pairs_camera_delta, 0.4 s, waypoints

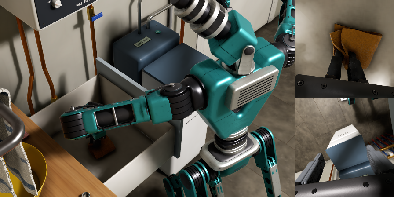R 258 -277 1723, -1 71 71, -84 38 -38, 94. L -212 176 1767, -8 63 78, 55 68 -49, 18. Camera 2041, 0 -71 -71

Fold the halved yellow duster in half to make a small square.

R: position x=+0 y=+0 z=+0 | L: position x=+2 y=+1 z=-1 rotation rx=-2.6 ry=+1.5 rz=-1.5 grip=-6
